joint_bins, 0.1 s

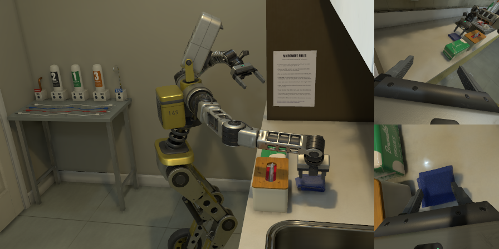R joints 80 88 -85 57 -56 89 -96, 363 -584 54, 23 48 -85, 90 -43 0, 70. L joints 100 52 -74 133 -88 45 21, 352 -1 260, 30 -81 -50, -94 -35 0, 110. Torso joints 361. Base. Camera -343 -1866 881, 17 91 -38, 97 -21 -8

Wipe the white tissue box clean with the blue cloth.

124 127 126 130 131 122 128 162 128 128 128 128 128 128 128 255 128 128 128 128
